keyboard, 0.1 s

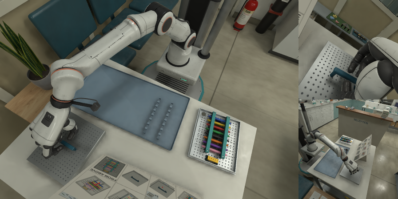R -303 630 131, -6 99 -11, -53 -13 -84, 10, tips 24 45 155, 25 89 157, 9 62 105, -14 57 94, -30 55 84. Base. Camera 682, 4 88 47, 100 -4 0

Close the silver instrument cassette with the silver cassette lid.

> x7 thumb 0 1 0 index 0 -1 0
